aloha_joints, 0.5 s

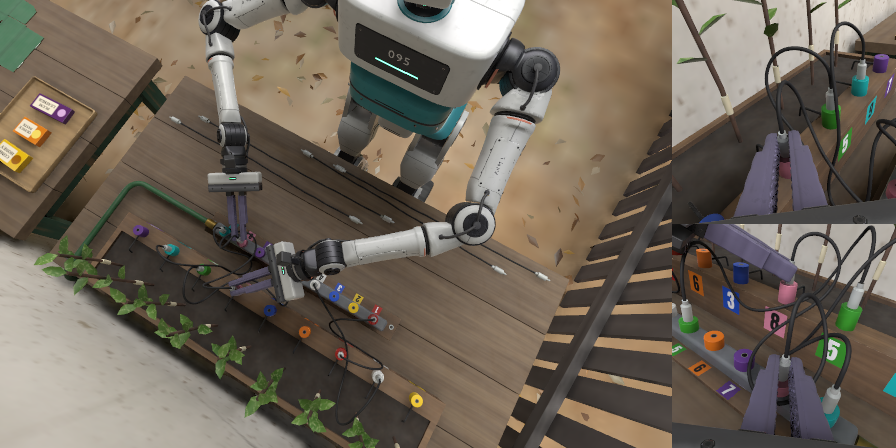R joints 32 56 -55 105 -151 18 32, 589 -186 75, 78 48 -40, 52 -85 0, 11. L joints 70 12 -83 63 -123 19 16, 701 -99 136, 64 -65 -41, -72 -70 0, 11. Torso joints 336. Base. Camera 632 154 1040, -20 -13 -97, -50 86 -2
[1.221, 0.212, -1.442, 1.103, -2.145, 0.331, 0.274, 0.09, 0.552, 0.986, -0.952, 1.827, -2.639, 0.307, 0.560, 0.09, 0.336, 0.000, 0.000, 0.000]

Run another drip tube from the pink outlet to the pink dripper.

[1.137, 0.185, -1.325, 1.189, -2.569, 0.518, 0.616, 0.00, 0.352, 0.849, -0.706, 1.904, -2.804, 0.549, 0.591, 0.00, 0.333, 0.000, 0.000, 0.000]
